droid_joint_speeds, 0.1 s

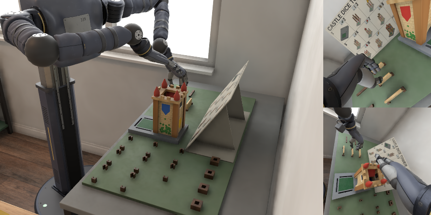R joints 92 20 -92 104 83 -52 15, 457 89 276, 0 1 -100, 31 95 0, 27, tips 62 101 75, 26 139 102, 4 146 109, -17 141 101, -38 117 92. L joints 70 92 -111 136 15 -50 85, 356 355 104, -1 0 -100, -99 -15 1, 16, tips 15 -31 125, 21 -62 125, 4 -62 125, -13 -63 122, -28 -65 109. Torso joints 764. Base. Camera 1214 -785 784, -56 68 -48, 76 65 2

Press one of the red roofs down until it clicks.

[-0.03, 0.02, 0.00, 0.01, -0.01, 0.05, -0.06, 0.70, -0.008, 0.001, 0.009, 0.005, 0.014, -0.016, 0.001, 0.022, -0.023, 0.000, 0.000, 0.000, -0.004, 0.018, -0.017, 0.01, 0.01, 0.01, -0.01, 0.03, 0.01, -0.03, 0.84, 0.000, 0.000, 0.000, 0.000, 0.000, 0.000, 0.000, 0.000, 0.000, 0.000, 0.000, 0.000, 0.000, 0.000, 0.000, 0.000, 0.000, 0.000, 0.00]
